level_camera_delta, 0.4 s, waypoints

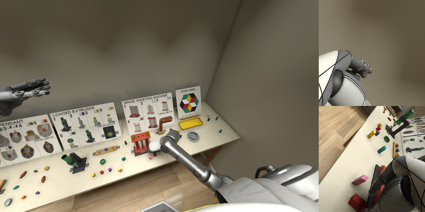R -33 758 348, -4 97 22, -99 0 -16, 16, tips 15 28 134, 17 73 136, 7 47 80, -11 44 71. L -439 214 348, 72 1 69, 69 -12 -72, 104, tips 9 10 133, 25 -112 135, 7 -113 135, -11 -113 131. Base. Camera 800, 0 67 74, 100 0 0

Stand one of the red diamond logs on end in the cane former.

R501521505t500500500i500500500m500500499r500500500 L500500500500500500500 B500500500
